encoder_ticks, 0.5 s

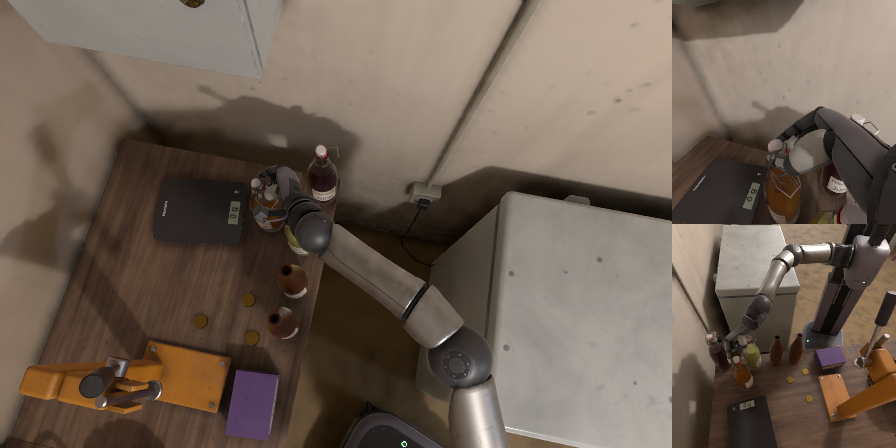R joints 113 52 48 53 75 27 -68, 710 -473 254, 76 25 -61, 31 -95 0, 8, tips 12 24 104, 13 51 105, 5 38 53, -8 36 46. Torso joints 699. Camera 416 -283 1037, 15 -24 -96, -85 -52 0
3334,2640,2599,2651,2904,2352,1270,8,12,24,104,13,51,105,5,38,53,-8,36,46,699

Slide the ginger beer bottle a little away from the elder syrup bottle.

3349,2642,2578,2700,2810,2373,1395,0,18,50,94,18,26,93,5,38,53,-8,36,46,699
